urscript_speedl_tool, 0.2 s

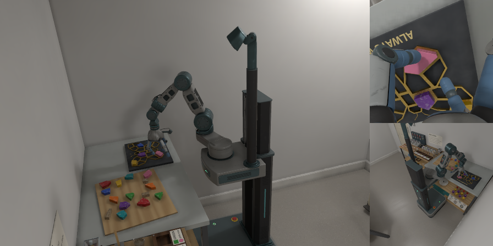R -258 977 1780, -1 100 0, -78 0 -62, 52, tips 0 -36 158, 122 0 140, 0 35 157, -121 0 141. Base. Camera 1042, -3 41 91, 100 8 0

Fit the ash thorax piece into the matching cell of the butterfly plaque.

speedl(in_tool([0.154, 0.151, -0.003, 0.01, 0.01, 0.21]), a=5)
rq_move(171)
set_thumb([0.000, 0.000, 0.000])
set_index([0.007, 0.000, -0.008])
set_middle([0.000, 0.000, 0.000])
set_ring([0.000, 0.000, 0.000])
set_base([0.000, 0.000, 0.00])
